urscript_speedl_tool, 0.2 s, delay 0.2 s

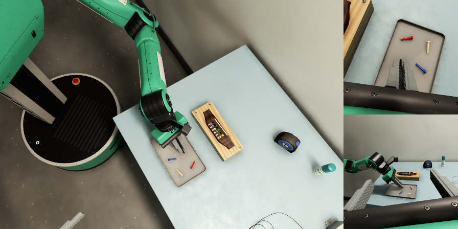R -163 632 -59, 68 7 73, 73 -7 -68, 110. L 33 873 192, 37 84 -41, -75 1 -66, 7. Camera 907, 0 94 33, 100 0 0

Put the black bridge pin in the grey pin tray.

speedl(in_tool([0.000, 0.000, 0.000, 0.00, 0.00, 0.00]), a=5) # right
rq_move(0) # right
speedl(in_tool([-0.004, -0.001, 0.001, 0.00, 0.00, 0.00]), a=5) # left
rq_move(239) # left
